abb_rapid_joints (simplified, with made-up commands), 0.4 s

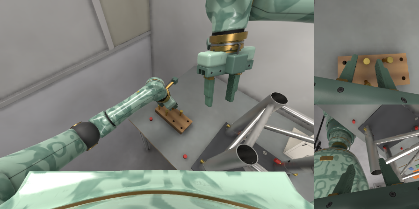R joints 111 38 -98 114 -96 127 18, 306 -165 374, -48 -12 -87, 25 -97 0, 52. L joints 40 4 -56 82 58 -82 18, 475 -84 96, 25 -45 -86, -87 -50 0, 38. Torso joints 392. Base. Head 0 57. Camera 118 0 636, 54 0 -84, 0 -100 0
T_ROB_R: MoveAbsJ [111.1,37.8,-97.8,114.1,-95.8,126.6,17.8], v10, fine, tool0;
T_ROB_R: g_MoveTo 51.6;
T_ROB_L: MoveAbsJ [40.4,3.6,-55.8,82.3,57.7,-81.9,18.4], v10, fine, tool0;
T_ROB_L: g_MoveTo 38.4;
Set_torso [392.1];
Set_base [0.0,0.0,0.0];
Set_head [0.1,57.0];

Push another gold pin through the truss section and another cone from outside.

T_ROB_L: MoveAbsJ [40.1,2.8,-56.2,79.3,56.2,-78.8,16.3], v40, fine, tool0;
Set_base [0.1,0.0,0.0];
